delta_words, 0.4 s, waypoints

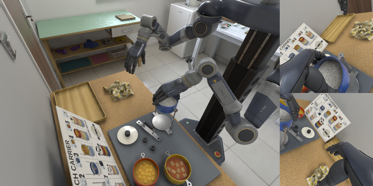R -1 459 696, 0 100 0, -57 0 -82, 96, tips 15 -12 123, 21 106 124, 4 106 125, -13 107 122, -28 104 102. L 135 506 490, -7 100 6, 100 6 7, 96, tips 25 18 121, 22 -102 125, 2 -99 127, -14 -95 124, -33 -115 95. Base. Camera 707, 1 69 72, 100 -2 0

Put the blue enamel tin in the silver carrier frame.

R right 0 L right 1 down 77 close 7t493485504i499508502m501514500r502515500l500501501
